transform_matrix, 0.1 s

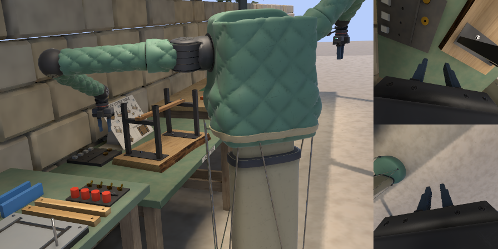R 506 -768 1223, 0 0 -100, 55 -84 0, 22. L 645 585 927, -1 0 -100, -46 -89 1, 40. Base. Camera -1429 601 1491, 94 -22 -27, -24 -97 -6
right matrix: 0.838 0.546 0.001 0.506 0.546 -0.838 0.002 -0.768 0.001 -0.001 -1.000 1.223; gripper: 0.022
left matrix: 0.890 -0.457 -0.006 0.645 -0.457 -0.889 -0.005 0.585 -0.003 0.007 -1.000 0.927; gripper: 0.040
base: 0.000 0.000 0.000

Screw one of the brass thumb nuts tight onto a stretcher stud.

right matrix: 0.838 0.546 0.002 0.506 0.546 -0.838 0.003 -0.769 0.003 -0.002 -1.000 1.222
left matrix: 0.950 -0.312 0.001 0.675 -0.312 -0.950 -0.001 0.599 0.001 0.000 -1.000 0.894
